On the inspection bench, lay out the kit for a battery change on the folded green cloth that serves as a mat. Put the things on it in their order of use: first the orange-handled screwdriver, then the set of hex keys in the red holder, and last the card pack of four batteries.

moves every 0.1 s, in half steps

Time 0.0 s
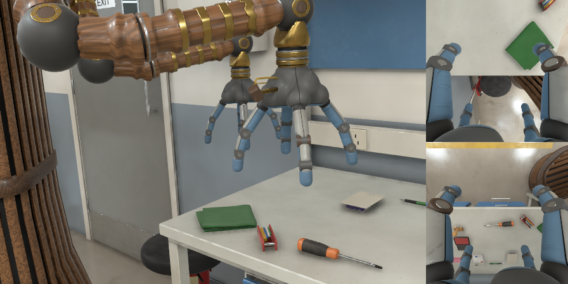C513 R537563473500600500499500600195t500390679i609500679m500609679r391500679e435499450 L519580612500600500501500400195t500610679i610500679m500390679r390500679e419517585

R498498503 L498498503
hold
R499496502
Re506504499 L497498501e505506496
Re505510496 Le506510494
R496496502e505512496 Le509514494
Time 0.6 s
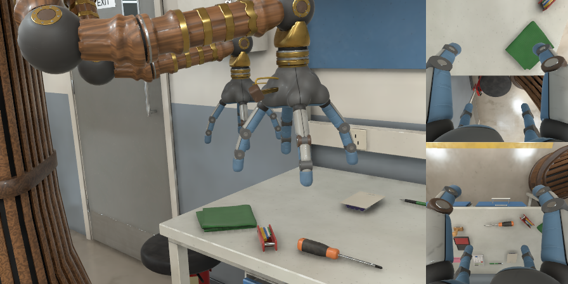C513 R537563473500600500499500600195t500390679i609500679m500609679r391500679e435500449 L519580612500600500501500400195t500610679i610500679m500390679r390500679e419518584

Re508512496 Le509514494
Re508514496 Le509518494
Re509516494 Le510520492
Re509520494 Le511522491
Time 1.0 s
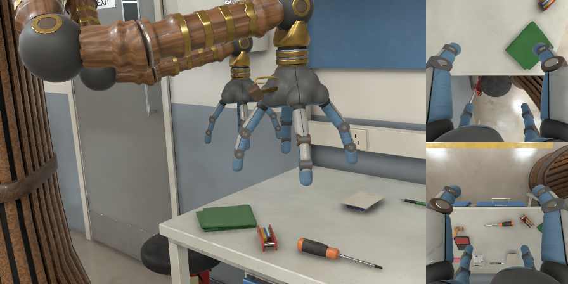C513 R537563473500600500499500600195t500390679i609500679m500609679r391500679e436503448 L519580612500600500501500400195t500610679i610500679m500390679r390500679e420522583

Re512522493 Le513524492
Re512522493 Le513526492
Re512522493 Le514526490
Re512522493 Le514526490
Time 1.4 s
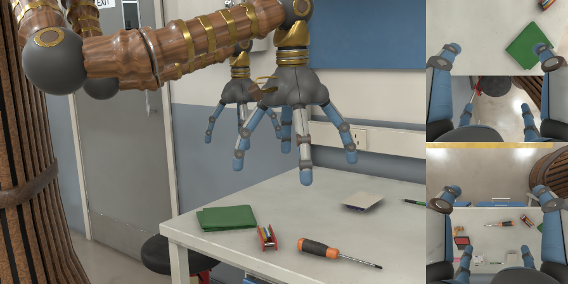C513 R537563473500600500499500600195t500390679i609500679m500609679r391500679e437509446 L519580612500600500501500400195t500610679i610500679m500390679r390500679e421529581

Re512522493 L499496502e516526491
Re513522492 Le516526491
Re513522492 Le516528491
Re512524493 Le516528491
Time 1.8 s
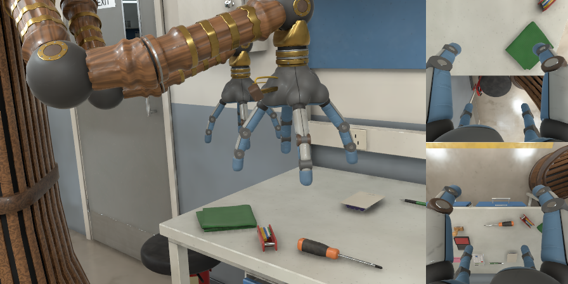C513 R537563473500600500499500600195t500390679i609500679m500609679r391500679e438514444 L519580612500600500501500400195t500610679i610500679m500390679r390500679e424535579

Re513522494 Le517526489
Re513522494 Le517524489
Re513522494 L498500503e516526491
Re513522494 Le516526491
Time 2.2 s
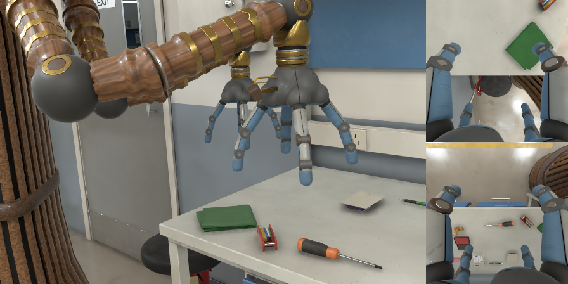C513 R536563473500600500499500600195t500390679i609500679m500609679r391500679e440519443 L519580612500600500501500400195t500610679i610500679m500390679r390500679e426541577

Re513520494 Le517524489
Re513520494 Le517522489
Re513520494 Le517518485
Re513520494 Le517512478
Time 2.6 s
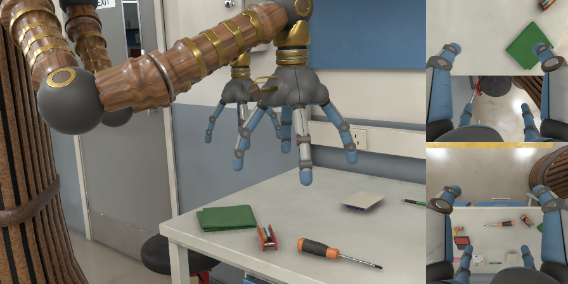C513 R537563473500600500499500600195t500390679i609500679m500609679r391500679e442524441 L519580612500600500501500400195t500610679i610500679m500390679r390500679e429547575

Re513518494 L497500501e516506477
Re509514497 Le513504480
R498500503e508510498 Le512500486
Re507508500 L498500503e509500489
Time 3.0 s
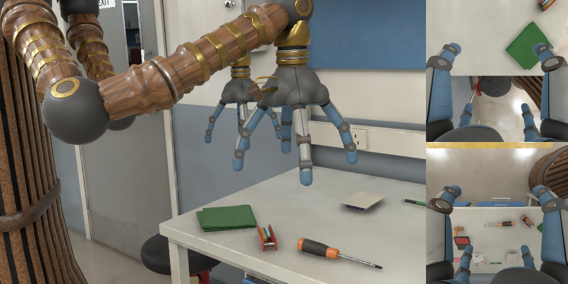C513 R537563473500600500499500600195t500390679i609500679m500609679r391500679e444528440 L519580612500600500501500400195t500610679i610500679m500390679r390500679e432548571

Le507500493
hold
hold
hold
hold
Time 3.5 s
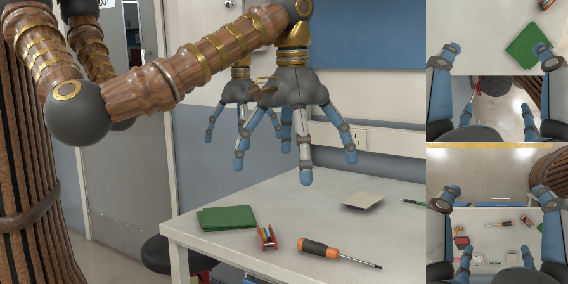C513 R537563473500600500499500600195t500390679i609500679m500609679r391500679e445528440 L519580612500600500501500400195t500610679i610500679m500390679r390500679e432548570

R503514514t500504500i496500500m500496500r504500500e505492496 L498500521500498500500e512484489
R510530528500498500500t500510500i490500500m500490500r510500500e510482492 L500498543500496500500e523468479
R517548543500496500500t500512500i488500500m500489500r512500500e517468489 L501494563498492499500e538448475
R523562556500496500500t500510500i489500500m500489500r511500500e524460492 L501492582500490500500e550428471
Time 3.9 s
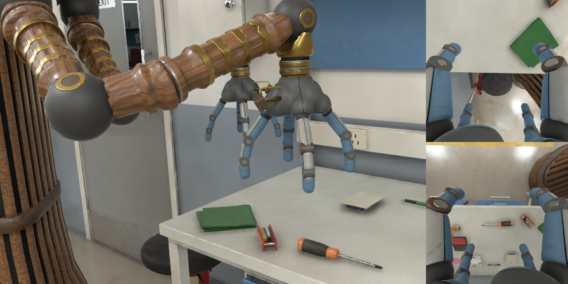C513 R539570478499600500497500600181t500400679i600500679m500600679r400500679e446524439 L520580620500600499505499400195t500610679i610500679m500390679r390500679e437542566

R525572563498494499500t500507500i489500500m500489500r511500500e531488511 L499494595500488500500e563418477
R526576565501494498500t500505500i489500500m500489500r511500500e532520531 L494494602501488498500e571414487
R527578568501494498500t500505500i489500500m500489500r511500500 L491494604503488499500e573418498
R527578568499494497500t500506500i489500500m500489500r511500500 L486492604502488501500e571442516
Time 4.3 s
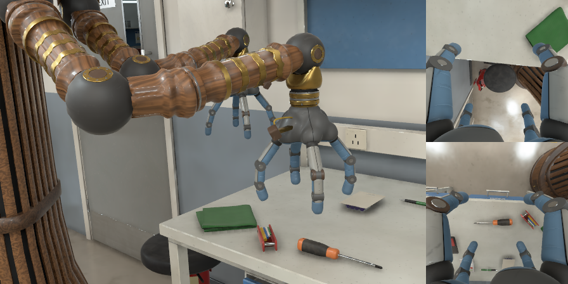C513 R545587492499600500493500600159t500408679i587500679m500587679r413500679e454525444 L519579642500600499513499401195t500610679i610500679m500390679r390500679e453523564

R527580568499494497500t500507500i489500500m500489500r511500500 L479492604502488501500e570452528
R528580567501496498500t500508500i489500500m500489500r511500500 L474494603503488499500e565468536
R525580563501496498500t500509500i489500500m500489500r511500500 L469496600503488499500e555492544
R522578560499494497500t500509500i489500500m500489500r511500500 L465496599502486501500
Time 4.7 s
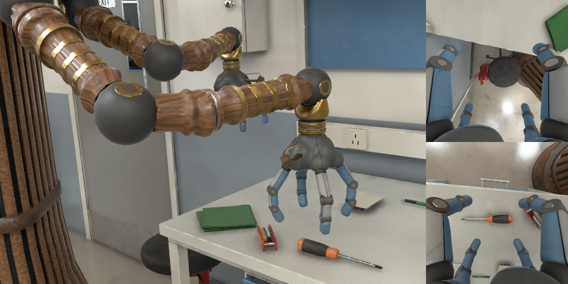C513 R552605507499600500489500599137t500418679i574500679m500574679r426500679e461533455 L514577664500600499522499402195t500610679i610500679m500390679r390500679e467516572

R518562548t500509500i488500500m500488500r512500500 L459496598502486501500
R513546535t500509500i488500500m500488500r512500500e516532542 L456496595501488498500
R505524518t500509500i488500500m500488500r512500500 L451496592501488498500
Rt500511500i487500500m500487500r513500500 L446498589502488501500e549486559
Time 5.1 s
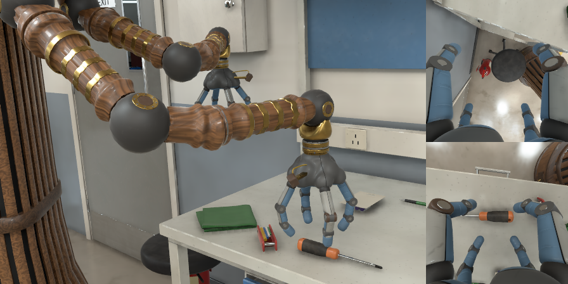C513 R555616515500600500487500599111t500429679i560500679m500560679r440500679e464538462 L504577685501600499532499405195t500610679i610500679m500390679r390500679e478519585

R498498499t500512500i488500500m500487500r512500500 L441498588502488501500e555466558
R497498501500500500500t500512500i494500500m500494500r506500500 L441500585500488500500e549482567
Rt500513500i495500500m500495500r505500500 L437500583502488501500e538506573
Rt500505499i498500499m500498499r502500499 L434500581502488501500e532512574
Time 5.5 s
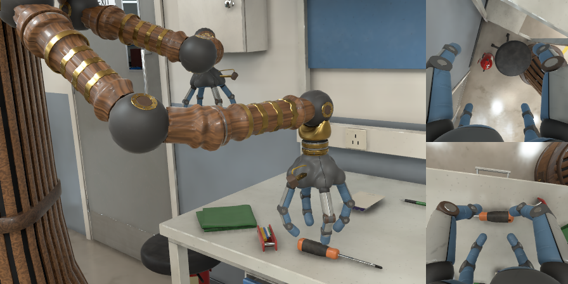C513 R555616514500600500487500599086t500444679i550500679m500550679r450500679e464538462 L491577703500600499540499408195t500610679i610500679m500390679r390500679e489515601

Rt500507498i486500496m500486496r514500496 L437500573500488500500
Rt500503500i499500500m500499500r501500500 L445500564500490500500
Rt500504501 L457500550502492501500
Rt500500501i505500501m500505501r495500501 L468500537502494501500
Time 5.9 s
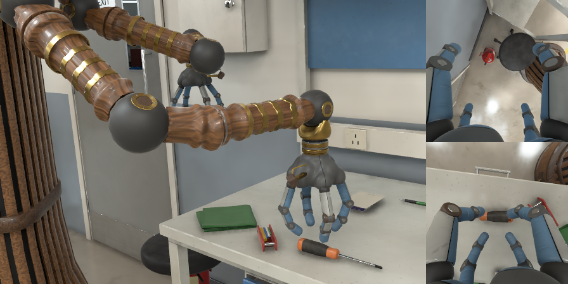C513 R555616514500600500487500599075t500450679i545500678m500545678r455500678e464538462 L479577717500600499547499412195t500610679i610500679m500390679r390500679e494518616

Rt500502500i503500500m500503500r497500500 L483500518
L494500506
hold
L497498501
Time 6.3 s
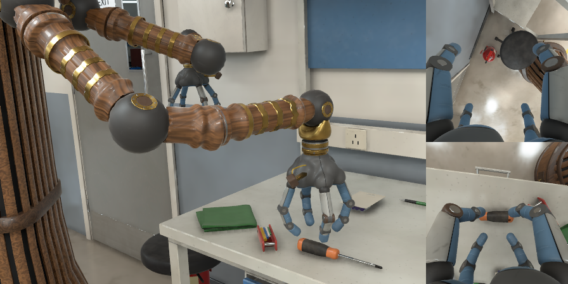C513 R555616514500600500487500599076t500452679i548500678m500548678r452500678e464538462 L477577719500600500548500412195t500610679i610500679m500390679r390500679e494518618

hold
hold
hold
R496496502 L496500502
hold
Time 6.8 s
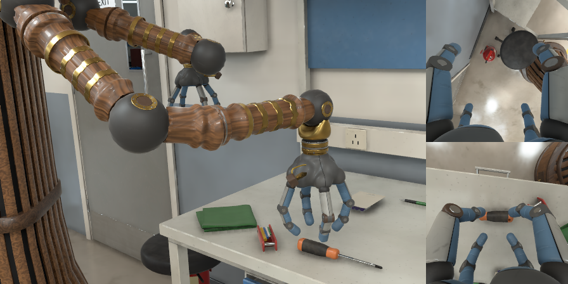C513 R555616515500600500487500599076t500452679i548500678m500548678r452500678e464538462 L477577719500600500548500412195t500610679i610500679m500390679r390500679e494518618

hold
hold
R501516503
R499534504
R499540504
